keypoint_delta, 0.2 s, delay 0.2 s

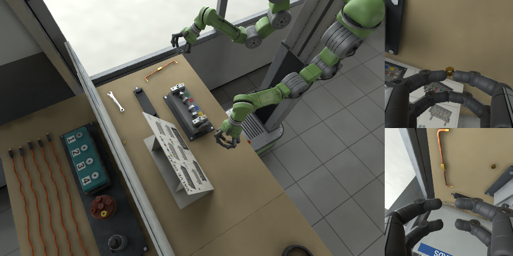R -64 919 981, -65 74 -17, 57 33 -75, 18, tips 19 -17 130, 18 17 131, -18 17 131, -18 -17 131. L 184 981 423, -18 94 -28, 83 0 -55, 7, tips 18 12 131, 18 -11 130, -18 -6 131, -18 6 131. Base. Camera 1119, 3 89 46, 100 -3 0

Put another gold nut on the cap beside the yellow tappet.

R500500500t500500500i500500500m500500500r500500500 L428473558488500507502499501t500497498i500505498m500504498r500496498 B500500500
